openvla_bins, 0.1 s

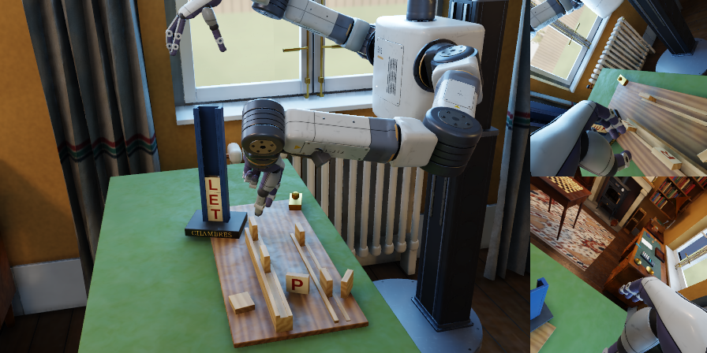R -160 -305 1232, 3 92 39, -98 11 -18, 96, tips 15 -12 123, 21 106 124, 4 106 125, -13 107 122, -28 104 102. L -6 54 1003, -22 87 45, -25 39 -88, 26, tips 15 -27 124, 23 -68 126, 6 -67 126, -10 -40 66, -21 -39 59. Camera 607, -3 -92 -39

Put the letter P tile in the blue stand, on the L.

128 128 128 128 128 128 255 128 128 128 128 128 128 128 128 128 128 128 128 128 128 128 137 143 123 128 128 128 68 128 128 128 128 128 128 128 128 128 128 128 128 128 128 128
